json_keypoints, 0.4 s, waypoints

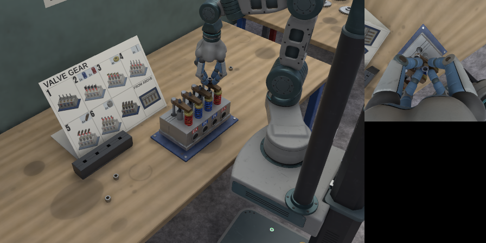R 406 -97 193, 0 0 -100, -99 14 0, 24, tips 0 -22 157, 22 0 157, 0 22 157, -22 0 157. Base. Camera -172 883 996, 43 -61 -67, -82 -58 -1
{"arm": {"points": [406.7, -96.7, 313.1, 428.4, -99.9, 193.1, 384.4, -93.8, 193.2], "thumb": [0.0, -21.7, 157.3], "index": [21.9, 0.0, 157.0], "middle": [0.0, 21.8, 157.4], "ring": [-21.5, 0.0, 157.2]}, "base": [0.0, 0.0, 0.000]}

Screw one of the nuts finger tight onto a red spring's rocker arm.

{"arm": {"points": [405.9, -96.3, 313.0, 420.2, -103.2, 193.0, 391.0, -89.5, 193.0], "thumb": [0.0, -14.4, 157.3], "index": [16.2, 0.0, 157.0], "middle": [0.0, 14.9, 157.5], "ring": [-15.8, 0.0, 157.2]}, "base": [0.0, 0.0, 0.001]}
